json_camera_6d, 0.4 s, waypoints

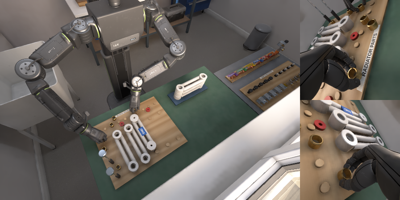R -281 220 844, -2 54 84, 95 28 -15, 21, tips 13 18 105, 20 52 106, 5 51 105, -8 34 55, -18 33 50. L -110 58 953, -3 54 84, 14 -83 54, 21, tips 12 -19 105, 20 -53 106, 5 -53 105, -8 -34 55, -18 -33 50. Base. Camera 1642, 2 -54 -84
{"right": {"position": [-0.281, 0.220, 0.844], "rotation": [0.319, -0.795, 0.517, 0.948, 0.280, -0.154], "gripper": 0.021, "thumb": [0.013, 0.018, 0.105], "index": [0.020, 0.052, 0.106], "middle": [0.005, 0.051, 0.105], "ring": [-0.008, 0.034, 0.055], "little": [-0.018, 0.033, 0.050]}, "left": {"position": [-0.110, 0.058, 0.953], "rotation": [-0.989, -0.136, 0.054, 0.144, -0.831, 0.537], "gripper": 0.021, "thumb": [0.012, -0.019, 0.105], "index": [0.020, -0.053, 0.106], "middle": [0.005, -0.053, 0.105], "ring": [-0.008, -0.034, 0.055], "little": [-0.018, -0.033, 0.050]}, "base": [0.000, 0.000, 0.000]}

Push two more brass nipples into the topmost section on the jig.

{"right": {"position": [-0.279, 0.208, 0.828], "rotation": [0.319, -0.794, 0.518, 0.947, 0.280, -0.155], "gripper": 0.004, "thumb": [0.014, 0.033, 0.102], "index": [0.019, 0.046, 0.104], "middle": [0.005, 0.045, 0.103], "ring": [-0.008, 0.034, 0.052], "little": [-0.017, 0.033, 0.048]}, "left": {"position": [-0.108, 0.048, 0.939], "rotation": [-0.989, -0.136, 0.054, 0.144, -0.831, 0.537], "gripper": 0.005, "thumb": [0.014, -0.033, 0.101], "index": [0.019, -0.046, 0.104], "middle": [0.005, -0.049, 0.103], "ring": [-0.008, -0.034, 0.051], "little": [-0.017, -0.034, 0.047]}, "base": [0.000, 0.000, 0.000]}
